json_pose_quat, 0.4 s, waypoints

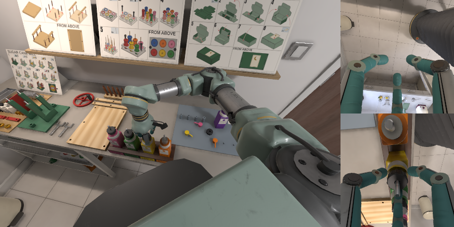R 408 -60 175, 0 0 -100, -34 94 0, 44, tips 0 -30 146, 28 14 147, -23 16 146. L 269 426 584, 0 0 -100, 5 -100 0, 40, tips 0 28 146, 24 -14 146, -24 -14 146. Head -25 50. Camera 94 -31 693, 58 -28 -77, -43 -90 0
{"right": {"position": [0.408, -0.060, 0.175], "rotation": [0.000, -0.171, 0.985, -0.001], "gripper": 0.044, "thumb": [0.000, -0.030, 0.146], "index": [0.028, 0.014, 0.147], "middle": [-0.023, 0.016, 0.146]}, "left": {"position": [0.269, 0.426, 0.584], "rotation": [0.001, -1.000, -0.024, 0.001], "gripper": 0.040, "thumb": [0.000, 0.028, 0.146], "index": [0.024, -0.014, 0.146], "middle": [-0.024, -0.014, 0.146]}, "head": [-0.443, 0.873]}

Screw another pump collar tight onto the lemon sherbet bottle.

{"right": {"position": [0.410, -0.062, 0.210], "rotation": [-0.001, -0.181, 0.983, -0.001], "gripper": 0.051, "thumb": [0.000, -0.033, 0.147], "index": [0.030, 0.016, 0.147], "middle": [-0.030, 0.017, 0.146]}}
